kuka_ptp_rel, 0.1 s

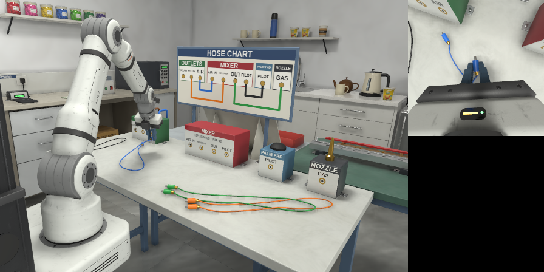R joints -19 26 104 2 26 3, 636 196 78, 38 14 -91, 26 -97 -4, 13. Torso joints 379. Base. Camera -392 -636 450, 85 46 -27, 49 -87 2

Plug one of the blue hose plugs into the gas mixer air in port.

PTP_REL {A1 1.57, A2 -1.42, A3 2.29, A4 -4.13, A5 -0.60, A6 6.34}
GRIP(0.4)
